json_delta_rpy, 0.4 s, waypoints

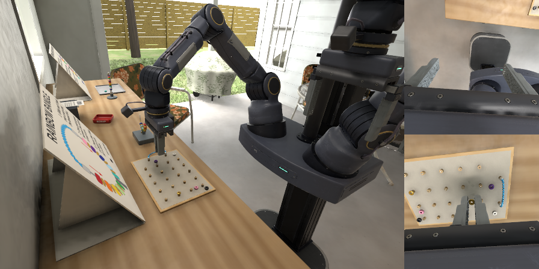R 544 -143 85, 0 0 -100, 0 -100 0, 10. L 341 244 305, 0 0 -100, 0 -100 0, 110. Base. Camera 765 431 466, -49 -74 -47, -85 53 5

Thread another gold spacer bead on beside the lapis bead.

{"right": {"position": {"x": -5.2, "y": -102.8, "z": 30.0}, "rotation": {"roll": -0.1, "pitch": 0.1, "yaw": 0.3}, "grip": 0.00}, "left": {"position": {"x": 0.2, "y": -0.7, "z": 0.4}, "rotation": {"roll": 0.1, "pitch": -0.1, "yaw": 0.0}}, "base": {"forward": 0.9, "left": 0.6, "turn_left": 0.0}}
